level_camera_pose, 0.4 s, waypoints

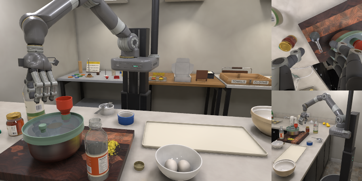R -410 237 738, -2 99 -13, 82 -6 -57, 74, tips 0 -50 176, 30 47 178, 0 47 178, -30 48 178. Base. Camera 445, 0 28 96, 100 0 0
R397559435498599487582494443074t500500500i500500500m500500500r500500500 B500500500

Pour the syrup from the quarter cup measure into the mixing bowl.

R396560434497600500600503492075
